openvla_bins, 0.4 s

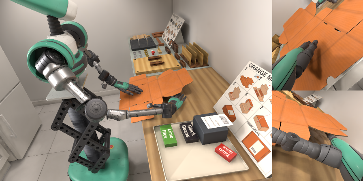R 224 115 1050, 28 55 78, 35 -82 45, 96, tips 122 1 31, 26 148 90, 4 153 102, -18 145 98, -39 125 83. L -62 50 1227, 27 81 52, -96 17 22, 33, tips 56 -104 75, 26 -145 95, 4 -159 95, -18 -147 94, -40 -125 83. Base. Camera 1549, -12 -83 -54

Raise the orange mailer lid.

103 103 119 137 99 103 255 128 128 128 131 120 137 128 128 128 128 128 128 128 128 128 128 128 128 128 128 128 47 128 128 128 128 128 128 129 132 131 128 128 128 128 128 128 128 128 128
